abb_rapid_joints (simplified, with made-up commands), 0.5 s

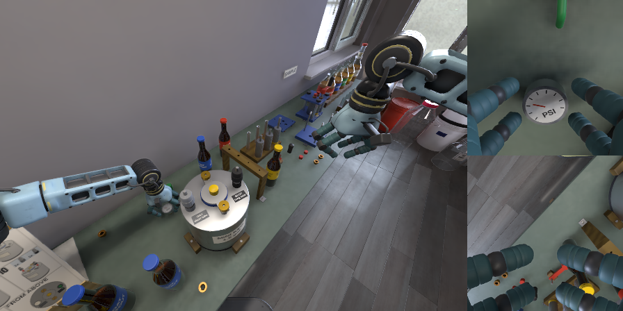R joints 118 61 -98 107 -72 101 139, 436 -260 1071, 0 0 -100, 2 100 0, 16, tips 18 -16 109, 19 17 109, -19 16 109, -19 -16 109. L joints 73 56 -100 99 -104 68 -26, 450 264 758, 0 0 -100, 31 -95 0, 45, tips 19 31 131, 19 -31 131, -19 -31 131, -19 31 131. Torso joints 667. Base. Head 0 45. Camera 135 0 1370, 70 0 -71, 0 -100 0
T_ROB_R: MoveAbsJ [117.5,60.6,-98.1,107.3,-72.2,100.9,138.9], v10, fine, tool0;
T_ROB_R: g_MoveTo 16.5;
T_ROB_R: Set_thumb [18.5,-16.0,109.2];
T_ROB_R: Set_index [18.6,16.7,108.7];
T_ROB_R: Set_middle [-18.6,16.4,108.9];
T_ROB_R: Set_ring [-18.6,-16.3,108.8];
T_ROB_L: MoveAbsJ [72.9,56.3,-99.9,99.3,-104.0,68.0,-25.6], v10, fine, tool0;
T_ROB_L: g_MoveTo 45.2;
T_ROB_L: Set_thumb [18.8,30.7,130.8];
T_ROB_L: Set_index [18.6,-30.7,131.0];
T_ROB_L: Set_middle [-18.6,-30.6,130.9];
T_ROB_L: Set_ring [-18.6,30.6,130.8];
Set_torso [667.2];
Set_base [0.0,0.0,0.0];
Set_head [-0.1,45.0];

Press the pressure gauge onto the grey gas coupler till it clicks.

T_ROB_R: g_MoveTo 16.9;
T_ROB_R: Set_thumb [18.5,-15.9,109.5];
T_ROB_R: Set_index [18.6,16.6,108.9];
T_ROB_R: Set_middle [-18.6,16.5,108.8];
T_ROB_R: Set_ring [-18.6,-15.9,108.1];
T_ROB_L: MoveAbsJ [72.5,56.0,-100.0,98.9,-104.4,67.4,-25.6], v10, fine, tool0;
T_ROB_L: g_MoveTo 35.4;
T_ROB_L: Set_thumb [18.8,25.7,130.8];
T_ROB_L: Set_index [18.6,-25.7,131.0];
T_ROB_L: Set_middle [-18.6,-25.7,130.9];
T_ROB_L: Set_ring [-18.6,25.6,130.8];
Set_base [-0.1,0.0,0.0];
